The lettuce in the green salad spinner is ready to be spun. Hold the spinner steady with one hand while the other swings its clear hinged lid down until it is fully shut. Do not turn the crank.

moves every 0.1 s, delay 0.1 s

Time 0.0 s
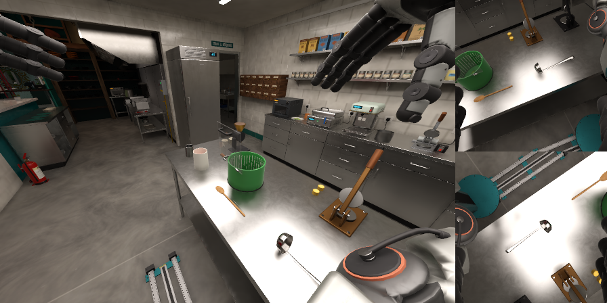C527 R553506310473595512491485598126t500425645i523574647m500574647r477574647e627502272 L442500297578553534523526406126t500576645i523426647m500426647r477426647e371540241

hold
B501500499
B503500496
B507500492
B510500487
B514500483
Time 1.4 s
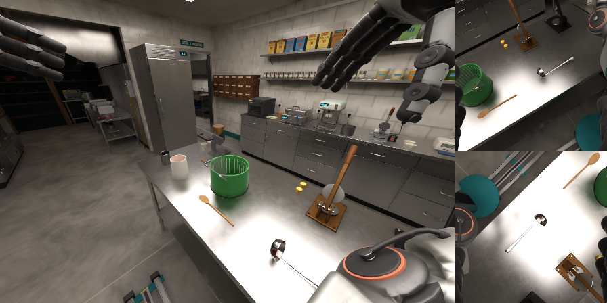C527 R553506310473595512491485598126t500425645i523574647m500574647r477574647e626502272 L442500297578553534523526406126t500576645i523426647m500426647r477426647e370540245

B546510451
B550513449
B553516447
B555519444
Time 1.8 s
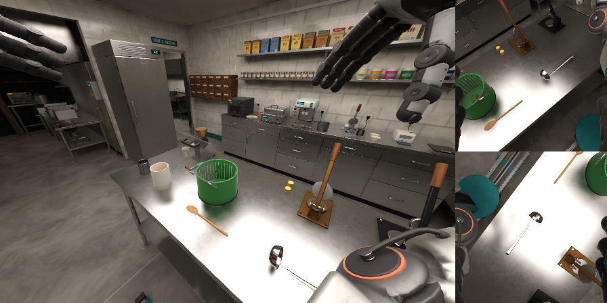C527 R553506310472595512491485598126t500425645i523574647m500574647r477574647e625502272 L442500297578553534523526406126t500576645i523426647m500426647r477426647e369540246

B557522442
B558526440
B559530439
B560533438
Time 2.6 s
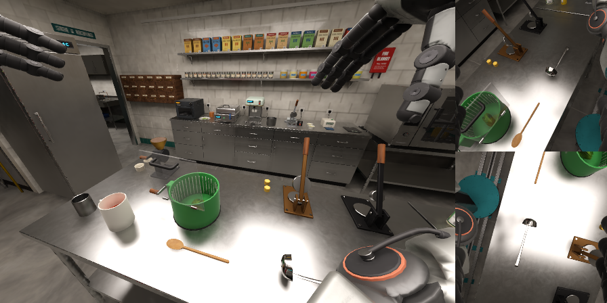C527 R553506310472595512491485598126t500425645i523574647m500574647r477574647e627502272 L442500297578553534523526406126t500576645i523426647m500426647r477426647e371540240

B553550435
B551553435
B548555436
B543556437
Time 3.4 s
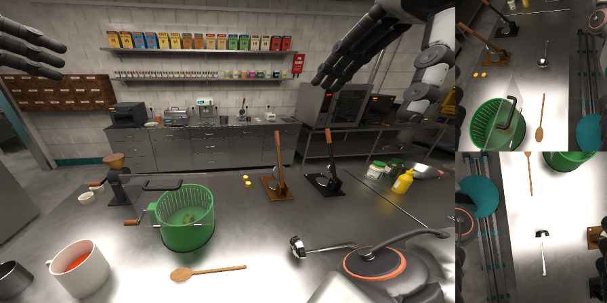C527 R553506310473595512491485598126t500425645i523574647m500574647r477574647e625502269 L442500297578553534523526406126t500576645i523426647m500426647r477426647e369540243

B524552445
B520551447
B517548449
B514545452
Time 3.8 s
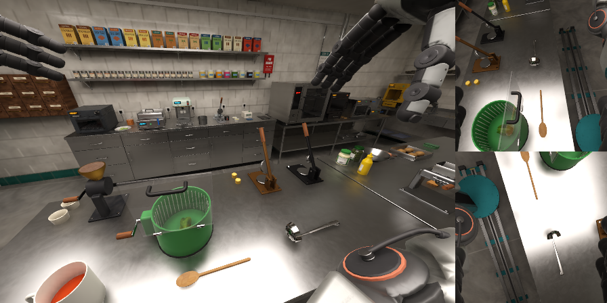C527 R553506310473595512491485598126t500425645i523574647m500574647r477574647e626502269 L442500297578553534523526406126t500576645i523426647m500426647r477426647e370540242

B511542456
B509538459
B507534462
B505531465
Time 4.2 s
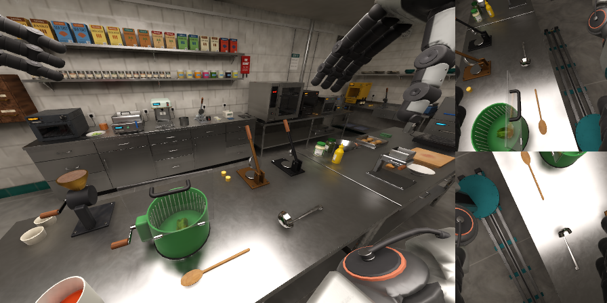C527 R553506310473595512491485598126t500425645i523574647m500574647r477574647e627502270 L442500297578553534523526406126t500576645i523426647m500426647r477426647e371540242

B503528468
B502524472
B502520477
B501517481
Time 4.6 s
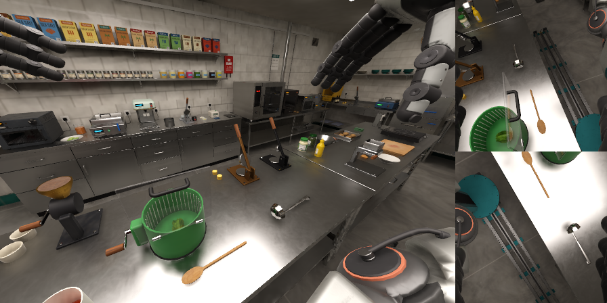C527 R553506310473595512491485598126t500425645i523574647m500574647r477574647e627502271 L442500297578553534523526406126t500576645i523426647m500426647r477426647e371540242

B501513484
B501509488
B500506493
B499503497
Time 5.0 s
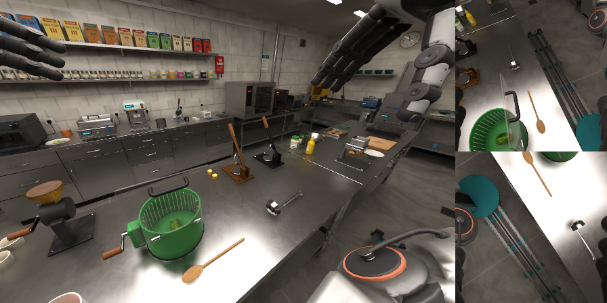C527 R553506310473595512491485598126t500425645i523574647m500574647r477574647e628502272 L442500297578553534523526406126t500576645i523426647m500426647r477426647e372540241

hold
hold
hold
hold
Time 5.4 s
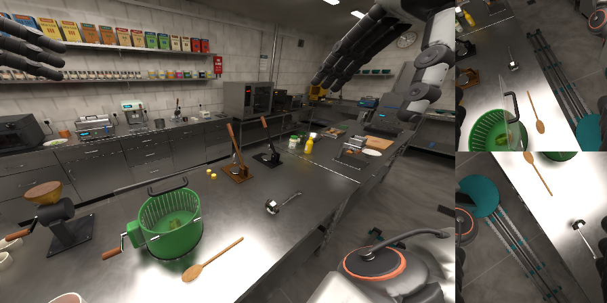C527 R553506310473595512491485598126t500425645i523574647m500574647r477574647e627502272 L442500297578553534523526406126t500576645i523426647m500426647r477426647e371540241

hold
hold
hold
hold
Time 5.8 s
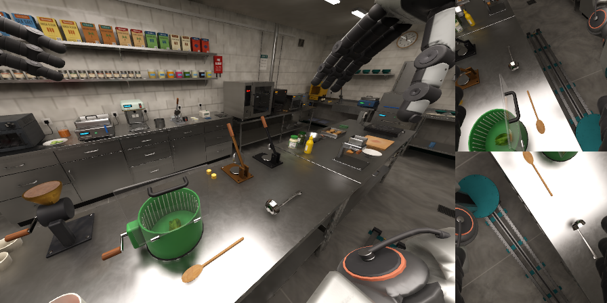C527 R553506310473595512491485598126t500425645i523574647m500574647r477574647e627502272 L442500297578553534523526406126t500576645i523426647m500426647r477426647e371540241

hold
hold
Rt500496498i500504498m500504498r500504498
Rt500488493i500513494m500513494r500513494
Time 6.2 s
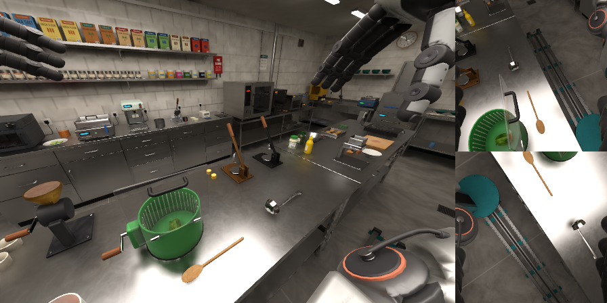C527 R553506310473595512491485598126t500425645i523574647m500574647r477574647e627502272 L442500297578553534523526406126t500576645i523426647m500426647r477426647e371540240

Rt500479486i500522488m500522488r500522488
Rt500477482i500523485m500523485r500523485
Rt500482485i500516487m500516487r500516487
Ri500509492m500509492r500509492
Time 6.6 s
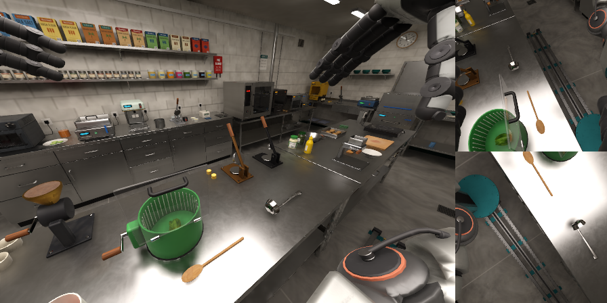C527 R553506310473595512491485598126t500405632i523596634m500596634r477596634e627502272 L442500297578553534523526406126t500576645i523426647m500426647r477426647e371540241

hold
hold
R495511505500499501500e506509517 L503504500499497499500
R490524510499498503500e510516528 L506509500498493498500
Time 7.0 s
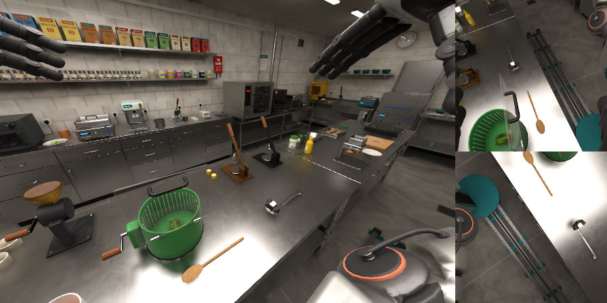C527 R553506310473595512491485598126t500398625i523602629m500602629r477602629e627502272 L442500297578553534523526406126t500576645i523426647m500426647r477426647e371540241

R486535516498498505500 L508514501497490497500
R483541520498498505500 L509516501496488497500
R482544519499497506500 L509517500496487497500
R481544518499497506500e509525527 L509517499496488497500
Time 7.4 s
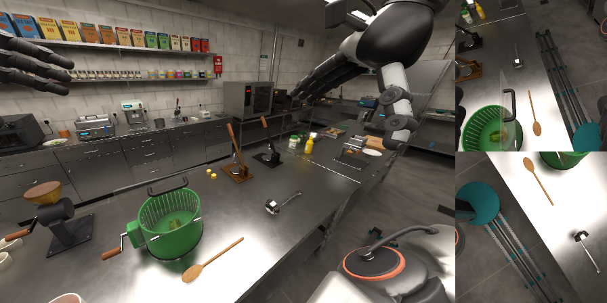C527 R546523317466594509489487598126t500398625i523602629m500602629r477602629e633513287 L446507298573552544540520410126t500576645i523426647m500426647r477426647e367543235

R481544518499497506500e507524525 L510517499496488497500
R481544518499498507500e506527527 L510518500496487496500
R482545518499498507500e506530528 L510518501496487496500
R482545518499498506500e504531528 L510518501496488497500
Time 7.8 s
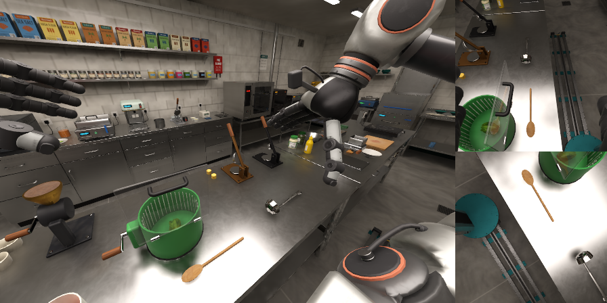C527 R537542325457590505486487598126t500397625i523602629m500602629r477602629e635524299 L450515298566551555558512419126t500576645i523426647m500426647r477426647e365544230

R481545518499499507500e502531526 L510518501496488497500
R481545517499499507500e501532524 L510518501496487497500
R481545516500499507500e500529520 L509519500496487497500
R481545516501499507500e500525515 L509519500496487497500
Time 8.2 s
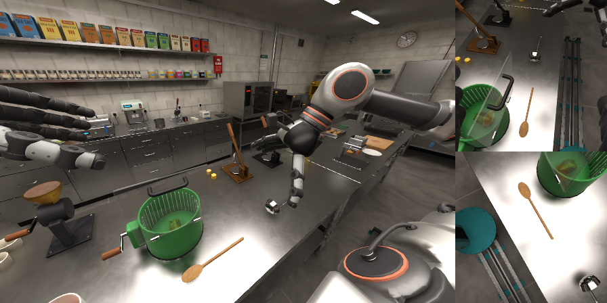C527 R529562333448586502484488598126t500397625i523602629m500602629r477602629e635538310 L454523299557552564573504431126t500576645i523426647m500426647r477426647e364542227

R481546516501500507500e499518511 L510519501496488497500
R481546515500500508500 L510520501496488497500
R481546515500500508500 L510520501496487497500
R481546515501501508500 L510521502496487497500
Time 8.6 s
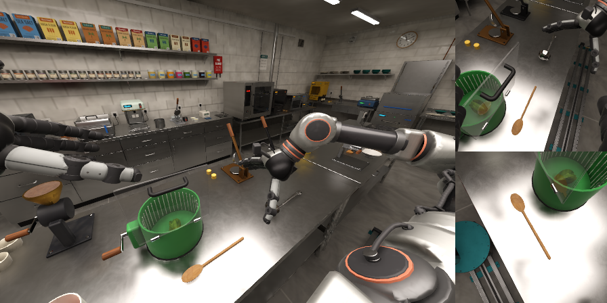C527 R519582339439579501484487598126t500397625i523602629m500602629r477602629e634546316 L458532300547553571584496447126t500576645i523426647m500426647r477426647e365538226

R481546515501502508500 L510522502496487497500
R481546514501503509500 L510522502495487497500
R480547513501504509500 L510522503495487497500
R480547512502504509500 L510523504496487497500
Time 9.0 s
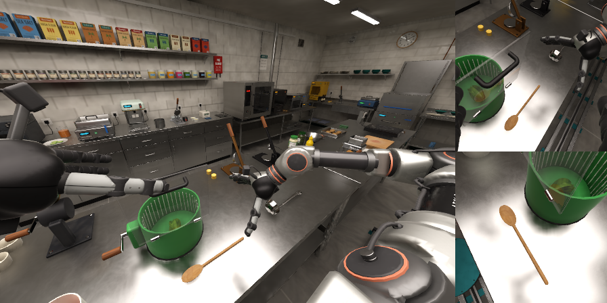C527 R510602345429571503489485598126t500397625i523602629m500602629r477602629e631555323 L462541301535556575593489465126t500576645i523426647m500426647r477426647e368532230

R479547512502504510500 L510524504496487497500
R478546511502506511500 L510525503496488497500
R478547510503508511500 L509526504496487497500e516488519
R477546508503508512500 L509527505496487497500
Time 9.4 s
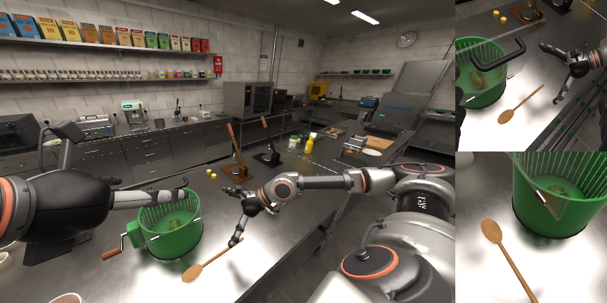C527 R501620349421560508496482598126t500397625i523602629m500602629r477602629e627566328 L466551302525558578597483482126t500576645i523426647m500426647r477426647e372529236

R477542505503509512500e486548505 L509527505496488497500
R478538503503510512500e488558494 L508528506496489497500
R479533502503511512500e490571478 L507530508496488498500
R479529502503512512500 L506534509496488498500
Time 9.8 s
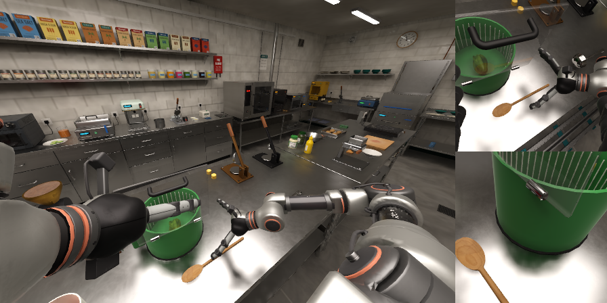C527 R489639351412541522514479597126t500397625i523602629m500602629r477602629e619595328 L470565305512562577597477504126t500576645i523426647m500426647r477426647e382527249

R480525501503514511500 L505536510496489498500
R481521499503515511500e477585430 L504537511497490498500
R482517496503516511500e469578421 L500537513498492498500
R482514494503515511500e462565420 L497536514498495498500
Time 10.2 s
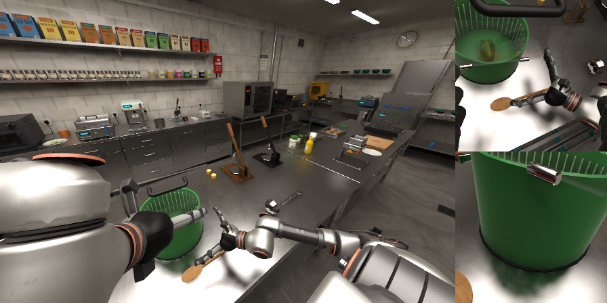C527 R480648351411526538533480592126t500397625i523602629m500602629r477602629e613622309 L471579310503566575595474519126t500576645i523426647m500426647r477426647e387532257

R485510495503513509500e463547432 L495530512499497499500
R489506496502511506500 L495522510
R494503497501507503500 L498513506
L500505502
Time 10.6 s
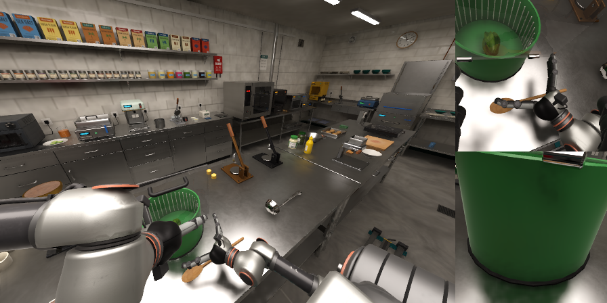C527 R474652349418512556553483583126t500397625i523602629m500602629r477602629e597645279 L470593316500567575593473524126t500576645i523426647m500426647r477426647e389541261

hold
hold
R487501511e486506508 L496498508
R474502522e471511516 L492496515
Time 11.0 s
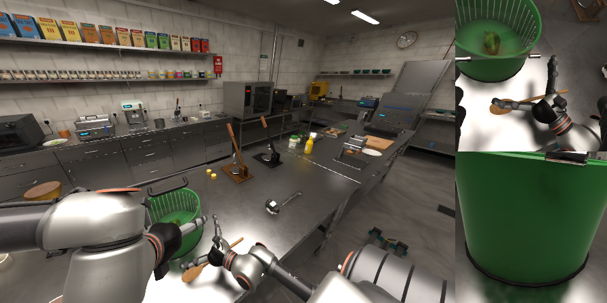C527 R474652348418512557555483582126t500397625i523602629m500602629r477602629e596645279 L470594316500567574593473524126t500576645i523426647m500426647r477426647e388541261

R469504524e466511517 L491497517
R472505521500500500500e468509513 L491497516
R479503516e474507509 L494497512
R485502510e481504506 L497498508
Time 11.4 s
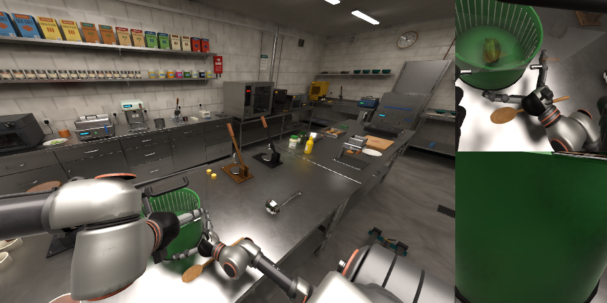C527 R462653358418511557555483582126t500397625i523602629m500602629r477602629e584649285 L467592322500567574593473524126t500576645i523426647m500426647r477426647e387541259

R493501505e490502502
Re497501500
R500500500500500500500
hold
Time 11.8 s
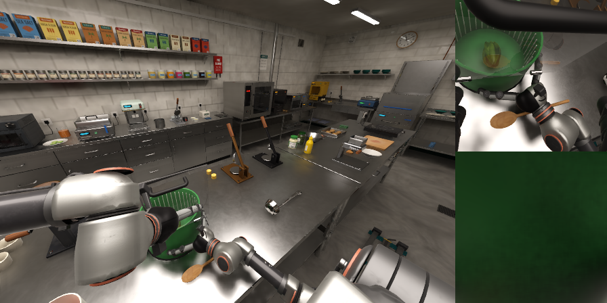C527 R458654361418511557555483582126t500397625i523602629m500602629r477602629e578650287 L465592325500567574593473524126t500576645i523426647m500426647r477426647e386542259

Rt500503503i500497502m500497502r500497502 L500499500
Rt500509508i500490506m500490506r500490506
Rt500512510i500487508m500487508r500487508
Rt500513510i500501499m500487508r500487508
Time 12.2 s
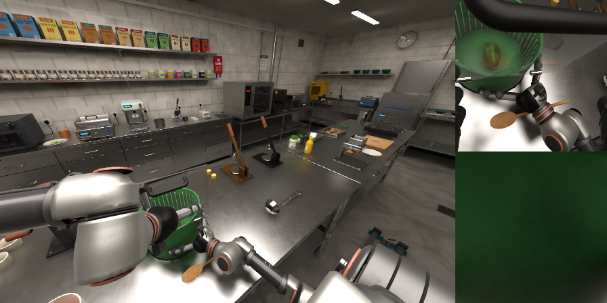C527 R458654361418511557555483582126t500400627i523600630m500598631r477598631e578650287 L465591325500567574593473524126t500576645i523426647m500426647r477426647e386541259

Rt500500499i500503498m500501500r500488508
Rt500503502i500499501m500499500r500499500
Rt500506504i500494504m500496502r500498501
Ri500495503
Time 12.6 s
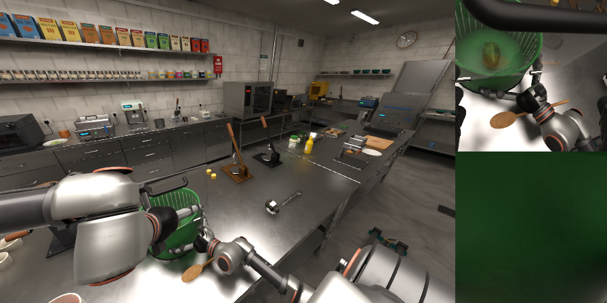C527 R458654361418511557555483582126t500402629i523600630m500595633r477591636e578650287 L465591325500567574593473524126t500576645i523426647m500426647r477426647e386541259

Ri500497502r500496502
hold
hold
Ri500498501 L496502506
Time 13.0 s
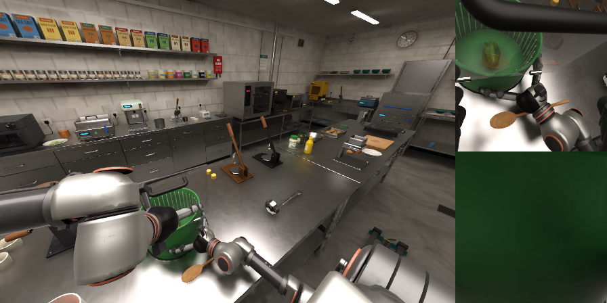C527 R458654361418511557555483582126t500403630i523598631m500594633r477590636e578650287 L465591325500567574593473524126t500576645i523426647m500426647r477426647e386541259

L493502511
L492499512
L492496511
L492495512499499500500
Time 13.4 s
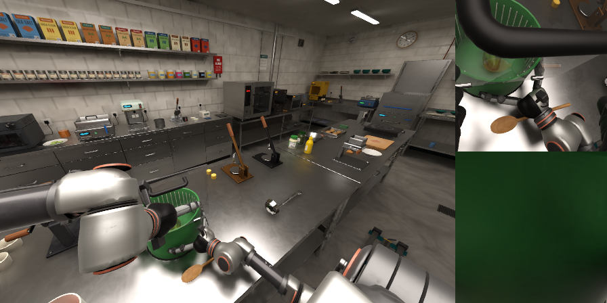C527 R458654361418511557555483582126t500403630i523598631m500594633r477590636e578650287 L463591329500567574593473524126t500576645i523426647m500426647r477426647e385542258

L491494515499498501500
L490494519498498501500
Ri500499501m500496503 L488494522498499501500
L485496527498499502500e503497502
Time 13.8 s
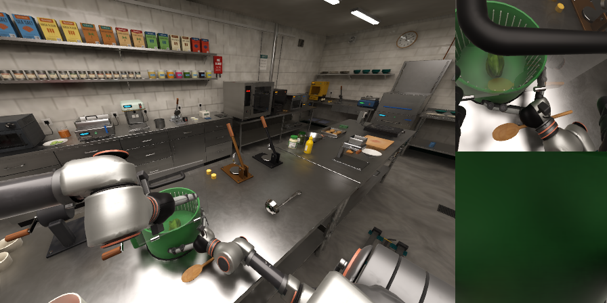C527 R458654361418511557555483582126t500403630i523598631m500594633r477590636e578650287 L459589336497569572593475528126t500576645i523426647m500426647r477426647e385542259

L482498532497498502500e507496505
L479502538496497502500e508503508
L477508542496497502500e510508511
L477514541496497502500e511511512
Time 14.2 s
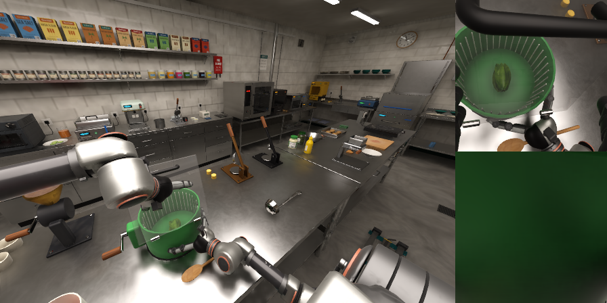C527 R458654361418511557555483582126t500403630i523599631m500595633r477591635e578650287 L452588348493572569592479532126t500576645i523426647m500426647r477426647e388541262

L479518539497497502500
L481523536497497501500
Ri500498501m500494503 L482526533496497501500
L484529529496498502500
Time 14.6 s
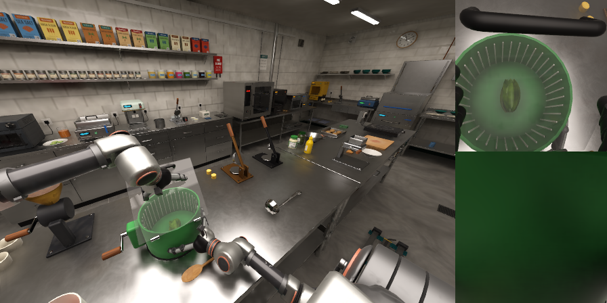C527 R458654361418511557555483582126t500403630i523599631m500595633r477591635e578650287 L442597367487577563591484539126t500576645i523426646m500426647r477426647e396549269

L487530525497498502500
L490530520497498501500
L491529516497498501500
L493526513498498501500
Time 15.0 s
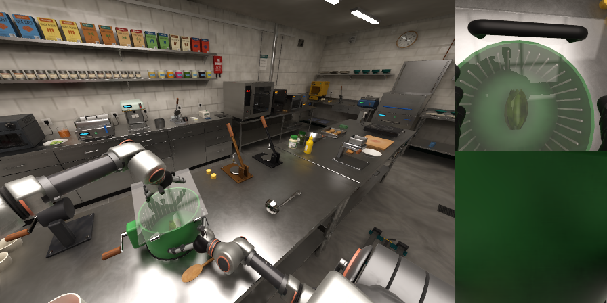C527 R458654361418511557555483582126t500403630i523598631m500594634r477590636e578650287 L437609376484580557590488542126t500576645i523426647m500426647r477426646e401555273

Ri500500499 L495523509498498501500
L497519506
L497515505499499500500
L498512503
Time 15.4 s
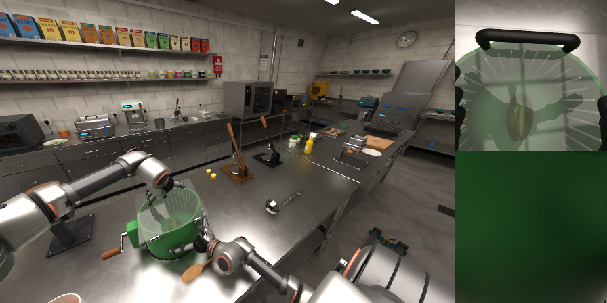C527 R458653361418511557555483582126t500403630i523598631m500594634r477590636e578650287 L435619381481582554589491545126t500576645i523426647m500426647r477426646e406561276

L499510502499500500500
L498508501
L497508501r500502501
L497508501
